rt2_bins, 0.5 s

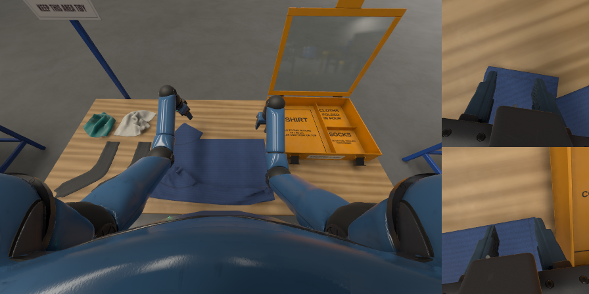R 624 -237 113, 20 0 -98, -1 -100 0, 50. L 708 209 115, 26 -17 -95, -54 -84 0, 50. Base. Head 0 60. Camera 96 0 792, 50 0 -87, 0 -100 0

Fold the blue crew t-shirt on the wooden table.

0 128 128 93 128 128 128 119 128 128 92 128 128 128 120 128 128 128 128 128
